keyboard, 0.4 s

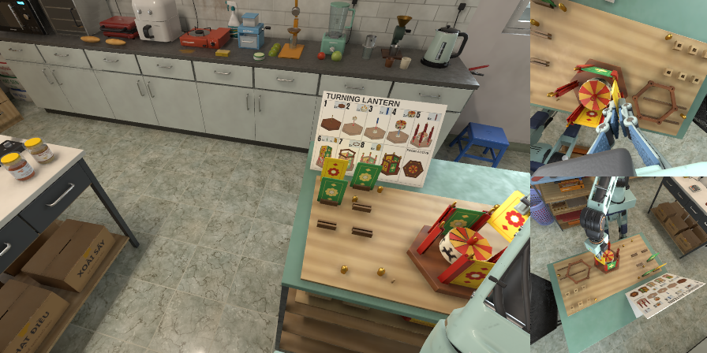R 606 472 375, 0 100 -1, 96 0 27, 3. Base. Camera 720, 0 71 71, 100 0 0

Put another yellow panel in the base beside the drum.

> d1 f59 x3
